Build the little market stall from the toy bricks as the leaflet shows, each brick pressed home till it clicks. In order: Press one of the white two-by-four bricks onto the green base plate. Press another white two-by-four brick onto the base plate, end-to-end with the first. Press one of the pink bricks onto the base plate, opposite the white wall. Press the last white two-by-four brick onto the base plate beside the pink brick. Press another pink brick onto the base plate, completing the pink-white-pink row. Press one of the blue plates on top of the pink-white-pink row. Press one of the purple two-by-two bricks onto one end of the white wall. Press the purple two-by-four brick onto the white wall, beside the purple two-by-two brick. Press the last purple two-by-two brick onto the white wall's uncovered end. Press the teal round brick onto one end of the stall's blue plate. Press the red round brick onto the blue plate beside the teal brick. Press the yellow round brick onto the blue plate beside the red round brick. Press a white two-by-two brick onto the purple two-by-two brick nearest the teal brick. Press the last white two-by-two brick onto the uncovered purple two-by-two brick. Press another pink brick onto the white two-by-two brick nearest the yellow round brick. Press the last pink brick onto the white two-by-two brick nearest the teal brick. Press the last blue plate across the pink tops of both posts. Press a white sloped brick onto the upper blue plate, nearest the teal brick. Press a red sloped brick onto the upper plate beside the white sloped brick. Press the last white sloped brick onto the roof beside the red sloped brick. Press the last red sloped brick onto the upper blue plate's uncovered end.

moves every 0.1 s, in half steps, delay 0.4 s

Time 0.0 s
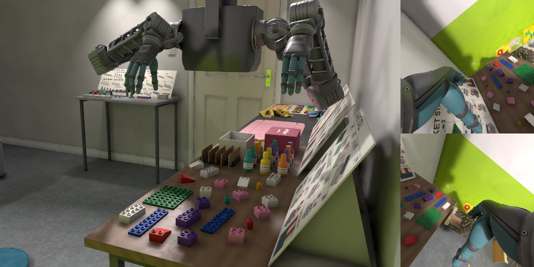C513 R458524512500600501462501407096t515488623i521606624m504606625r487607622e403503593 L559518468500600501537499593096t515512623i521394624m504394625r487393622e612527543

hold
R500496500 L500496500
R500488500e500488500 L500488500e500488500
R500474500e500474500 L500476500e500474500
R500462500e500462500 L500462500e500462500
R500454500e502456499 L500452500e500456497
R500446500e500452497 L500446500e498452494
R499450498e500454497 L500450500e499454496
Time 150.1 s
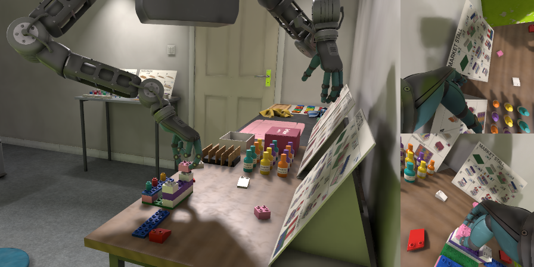C513 R491573478500600499592500460026t515526624i524566625m506566625r490543556e385489485 L587520501484588544470453583096t515512623i521394624m504394625r487393622e610481587

hold
R500502500
hold
hold
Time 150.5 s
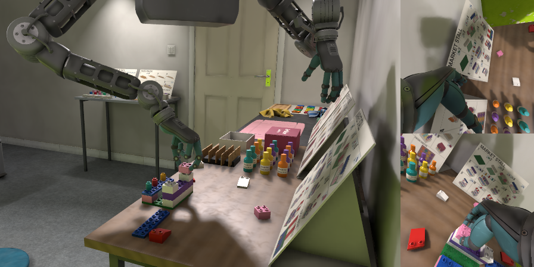C513 R491575478500600499593499462026t515526624i524566625m506566625r490543556e385489485 L587520501484588544470453583096t515512623i521394624m504394625r487393622e610481587

R498510501
R497516502
R497522502
R495524504
R495524504
R495522504
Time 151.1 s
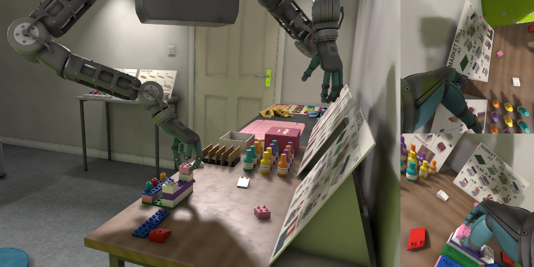C513 R491575478501600499593499462026t515526624i524566625m506566625r490543556e386490485 L587520501484588544470453583096t515512623i521394624m504394625r487393622e610481587

R496512501
R496504501
R497504500
hold
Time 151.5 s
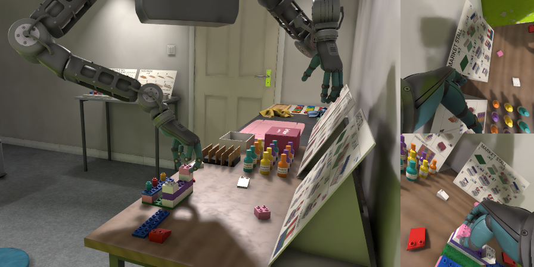C513 R491576478501600499593498462026t515525624i524565625m506565624r490543556e386490486 L587520501484588544470453583096t515512623i521394624m504394625r487393622e610481587

hold
R498504501t501518495i499492498m500492497
R500502500t499500500i500499500m500499500
R500496500t500498500i500502500m500502500
R500488500t500496500i500504500m500504500
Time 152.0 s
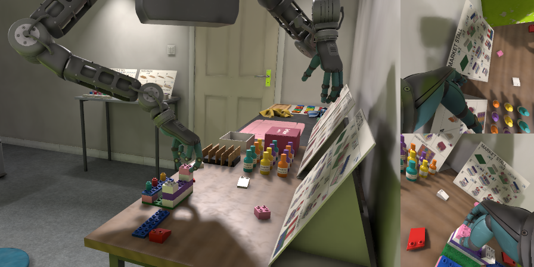C513 R491576478501600499593499462026t515525624i524565625m506565624r490543556e386490485 L587520501484588544470453583096t515512623i521394624m504394625r487393622e610481587

R508472494500498500500t500491499i500511500m500511500r500499502
R522458485500492500500t500486499i500516500m500516500r500499505
R550464466500482500500t500490500i500512500m500512500r500497506
R576478448500474500500t500496500m500506500r500498506
R598492433500468500500t500500501r500499505
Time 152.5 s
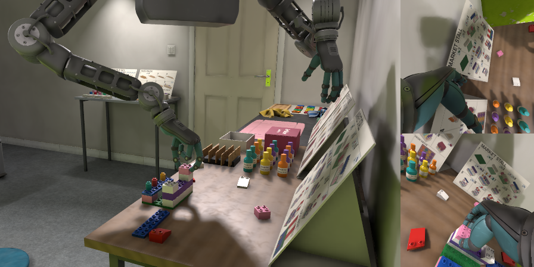C513 R491575478500600499593499462031t515521624i524568625m506568625r490543556e386490485 L587520501484588544470453583096t515512623i521394624m504394625r487393622e610481587

R606498427501464502500
R607500426501462502500t500501500
R608498427501462502500t500501500
R607500429500462500500r500500501
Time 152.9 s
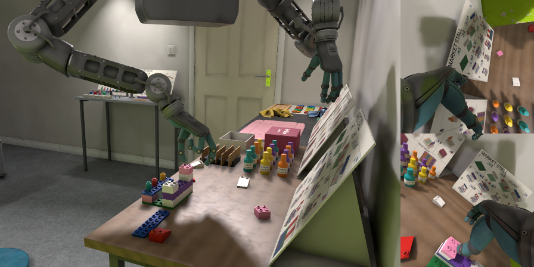C513 R500569472501600499596499473058t515509624i524582625m506582625r490540562e392489476 L587520501484588544470453583096t515512623i521394624m504394625r487393622e610481587

R602504430502464499500
R582532443502472499500
R559560461500480500500
R527574486
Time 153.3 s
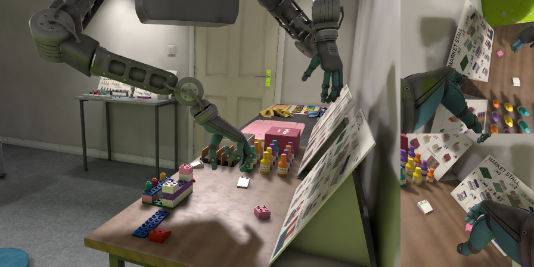C513 R520569458500600500600500495057t515510624i524583625m506582625r490540565e415487457 L587520501484588544470453583096t515512623i521394624m504394625r487393622e610481587

R508566497
R497550500
R497532500
R500518500500500500500
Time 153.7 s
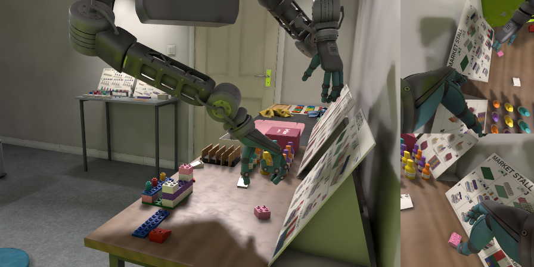C513 R540575444500600500598500520057t515511624i524583625m506582625r490540566e439484452 L587520501484588544470453583096t515512623i521394624m504394625r487393622e610481587

R500510500
R500506500
hold
hold
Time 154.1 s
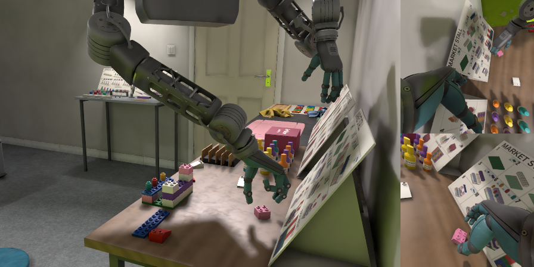C513 R541585444500600500598500521057t515511624i524583625m506582625r490540566e445489457 L587520501484588544470453583096t515512623i521394624m504394625r487393622e610481587

hold
hold
R497514500t500512500i500488500m500489500
R496528498m500488500
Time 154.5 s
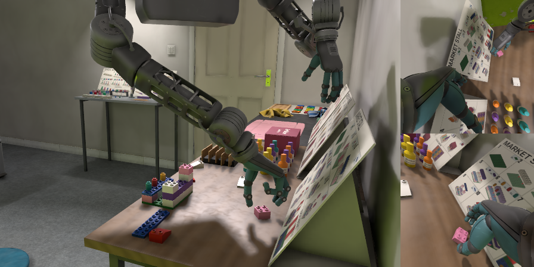C513 R541587444500600500598500521057t515511624i524583625m506582625r490540566e446490458 L587520501484588544470453583096t515512623i521394624m504394625r487393622e610481587

R497530500t500511500i500488500m500488500
R502518499499500498500t500510500i500489500m500489500
R500508497t500510500i500491500m500496500
R499504498t500499500i500501500m500501500
Rt501513496i499496498m500495498r500500498
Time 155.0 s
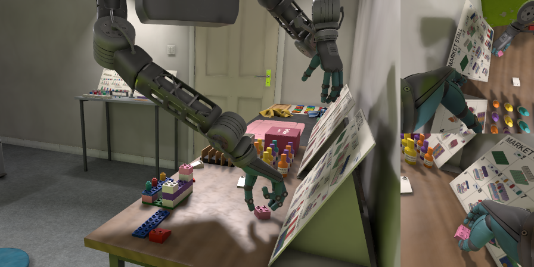C513 R540589444499600500598500521040t515519625i524574625m506574625r490540566e448491460 L587520501484588544470453583096t515512623i521394624m504394625r487393622e610481587

R499502498t502525491i498489496m499488495r500500497
R500492500t503533487i498483495m499483493r500500497
R500482500r500500497e489488483
R500462500t503532487i498482494m500482493r500500497e479478470
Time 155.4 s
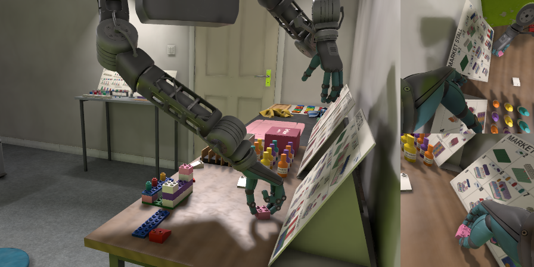C513 R540592444500600500598500521030t515524625i524568626m506568625r490540566e449492461 L587520501484588544470453583096t515512623i521394624m504394625r487393622e610481587

R497442500r500500497e467470462
R487420503500502500500r500500497e448460457
R469414506501508502500e430456456
R434438514503520500500r500501497
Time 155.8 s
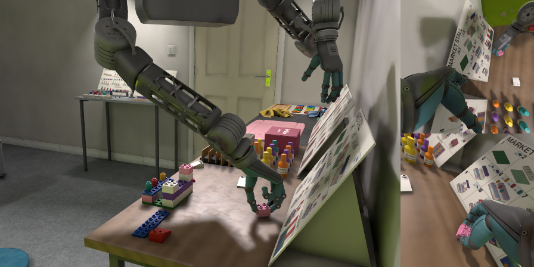C513 R540590444500600500598500521026t515527624i524567625m506567625r490540562e448491460 L587520501484588544470453583096t515512623i521394624m504394625r487393622e610481587

R401472522502530499500
R380496528502534499500
R379500527501536502500t504532487r500501499
R381502523501536502500
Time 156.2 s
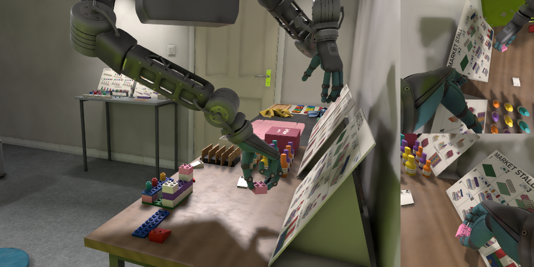C513 R536574444500600499599500517026t515527624i525567625m507567625r490540559e438484452 L587520501484588544470453583096t515512623i521394624m504394625r487393622e610481587

R382502524500536500500
R386504523500534500500r500502499
R396502520500532500500
R416502516500526500500
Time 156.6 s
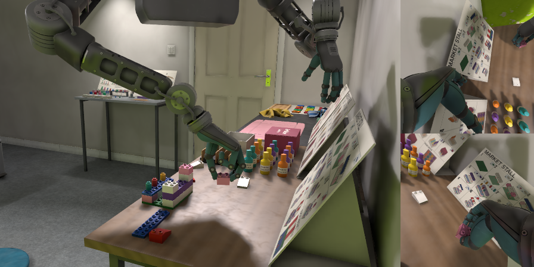C513 R513572449500600500600500492026t515527624i525567625m507567625r490542557e412483455 L587520501484588544470453583096t515512623i521394624m504394625r487393622e610482587

R436502512501518502500
R458504508501512502500
R474504505500508500500
R485506504500504500500
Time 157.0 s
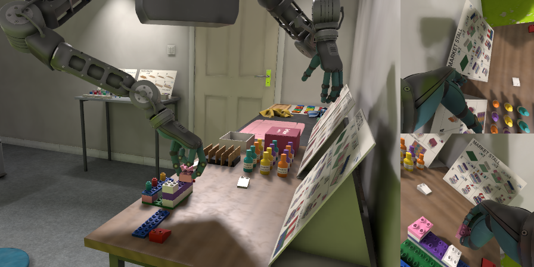C513 R490572454500600500595500469026t515527624i525567625m507567625r490544556e389482469 L587520501484588544470453583096t515512623i521394624m504394625r487393622e610481587

R491504502500502500500
R499502498
hold
hold
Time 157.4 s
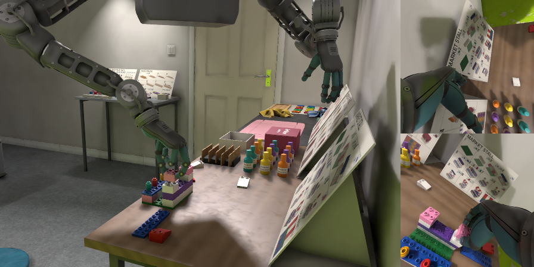C513 R482572456500600500592500462026t515527624i525567625m507567625r490544555e382480475 L587520501484588544470453583096t515512623i521394624m504394625r487393622e610481587

Rt505532487
hold
hold
R498504501497502500500
R500508503496504498500
